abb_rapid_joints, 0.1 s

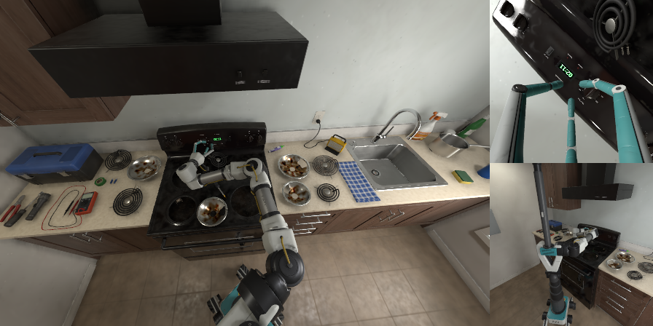R joints 98 34 -117 86 26 -97 9, 802 -396 205, 56 -79 -25, 74 61 -28, 39, tips 0 -26 199, 23 13 200, -23 13 200. Torso joints 360. Base. Head -42 50. Camera 64 -59 966, 47 -42 -77, -67 -74 0
MoveAbsJ [98.3,34.5,-117.0,86.5,25.5,-96.8,8.8], vmax, fine, tool0;
g_MoveTo 39.4;
Set_thumb [0.0,-26.1,199.3];
Set_index [22.6,13.0,199.6];
Set_middle [-22.5,13.1,199.6];
Set_torso [360.2];
Set_base [0.0,0.0,0.0];
Set_head [-42.1,50.4];

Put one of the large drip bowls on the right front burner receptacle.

MoveAbsJ [98.3,34.3,-117.0,86.4,25.6,-97.0,8.7], vmax, fine, tool0;
g_MoveTo 39.6;
Set_thumb [0.0,-26.2,198.9];
Set_index [22.9,13.1,199.7];
Set_middle [-22.6,12.9,199.5];
Set_base [-13.1,-7.8,-6.7];
